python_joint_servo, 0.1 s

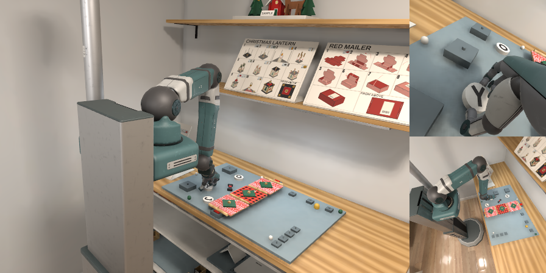R joints -20 74 113 -47 28, 488 189 895, 1 30 -95, 100 -3 0, 29, tips 16 17 107, 16 77 108, 6 45 63. Torso joints 905. Base. Camera -484 -718 1582, 68 66 -30, 71 -70 5
arm.servo_j([-0.354, 1.292, 1.964, -0.817, 0.485])
arm.gripper.move(0.029)
arm.move_thumb(0.016, 0.017, 0.107)
arm.move_index(0.016, 0.077, 0.108)
arm.move_middle(0.006, 0.045, 0.063)
torso.move(0.905)
base.move(0.000, 0.000, 0.000)

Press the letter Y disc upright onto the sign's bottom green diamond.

arm.servo_j([-0.354, 1.289, 1.966, -0.816, 0.485])
arm.gripper.move(0.035)
arm.move_thumb(0.015, 0.012, 0.110)
arm.move_index(0.015, 0.082, 0.112)
